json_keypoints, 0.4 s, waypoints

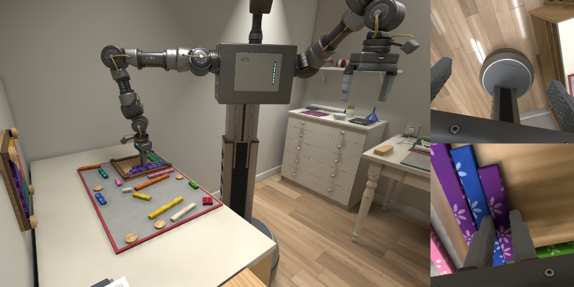R 91 -552 48, 0 0 -100, -86 -52 0, 19. L 589 183 469, 0 0 -100, 0 -100 0, 110. Base. Camera 1197 -325 562, -93 12 -35, 12 99 3
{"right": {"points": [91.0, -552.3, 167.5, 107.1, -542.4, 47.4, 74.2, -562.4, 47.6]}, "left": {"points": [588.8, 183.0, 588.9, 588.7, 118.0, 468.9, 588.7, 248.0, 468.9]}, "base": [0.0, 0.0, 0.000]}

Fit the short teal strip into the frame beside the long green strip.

{"right": {"points": [91.2, -552.3, 169.5, 111.9, -539.6, 49.4, 69.4, -565.2, 49.6]}, "left": {"points": [587.8, 183.0, 589.3, 587.8, 118.0, 469.3, 587.9, 248.0, 469.3]}, "base": [0.6, 0.0, -0.001]}
